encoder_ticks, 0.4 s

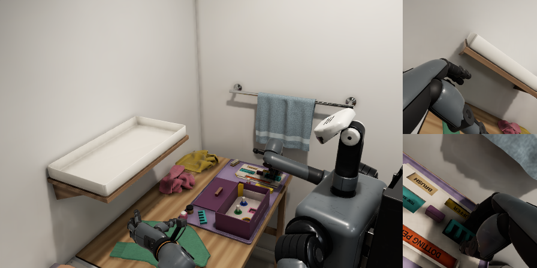R joints 13 47 -10 105 18 -106 92, 533 -452 32, 2 10 -99, 21 -97 -9, 22, tips 16 27 124, 25 66 124, 6 66 124, -13 41 60. L joints -28 48 46 124 -83 43 -133, 457 359 311, 57 -77 -28, -81 -57 -10, 96, tips 17 13 122, 29 -106 123, 6 -107 125, -18 -107 121. Torso joints 557. Base. Camera -204 837 974, 62 -65 -43, -74 -67 -4
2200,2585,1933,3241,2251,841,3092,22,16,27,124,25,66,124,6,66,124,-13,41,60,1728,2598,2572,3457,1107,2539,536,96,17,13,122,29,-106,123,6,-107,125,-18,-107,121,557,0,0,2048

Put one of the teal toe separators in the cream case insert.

2211,2592,1885,3234,2203,829,3105,7,16,32,123,25,64,124,6,64,124,-13,41,60,1728,2598,2573,3457,1107,2538,536,96,17,13,122,29,-106,124,6,-107,125,-18,-107,121,557,0,0,2048
